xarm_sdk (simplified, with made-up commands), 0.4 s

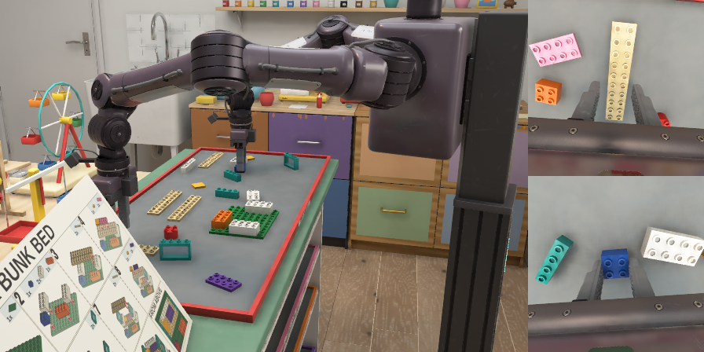R 603 -191 27, 0 -1 -100, 34 -94 0, 31. L 571 401 60, 0 0 -100, 20 -98 0, 40. Base. Camera -184 1219 530, 43 -85 -32, -89 -45 0
right.set_servo_cartesian([602.6, -190.6, 26.9, 179.7, 0.1, 19.8])
right.set_gripper_position(240)
left.set_servo_cartesian([570.8, 401.0, 60.2, 179.9, 0.1, 11.8])
left.set_gripper_position(312)
base.move(0.0, 0.0, 0.0)

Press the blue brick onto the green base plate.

right.set_servo_cartesian([602.0, -189.9, 34.6, 179.8, 0.0, 19.8])
right.set_gripper_position(158)
left.set_servo_cartesian([570.7, 400.8, 60.2, 180.0, 0.1, 11.8])
base.move(0.0, 0.1, 0.0)
